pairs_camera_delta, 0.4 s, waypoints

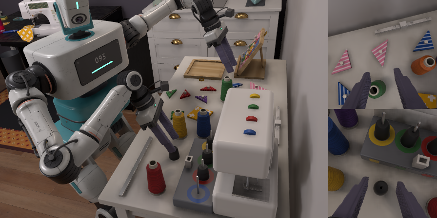R 29 111 961, 51 75 42, -19 58 -80, 56. L 264 -168 1121, 48 80 35, -41 56 -72, 46. Base. Camera 703, -11 -82 -56

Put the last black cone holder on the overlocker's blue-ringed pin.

R: position x=+5 y=+37 z=+26 rotation rx=-0.1 ry=+0.0 rz=+0.0 | L: position x=+0 y=+0 z=+0 | base forward=+0 left=+0 turn_left=+0.0
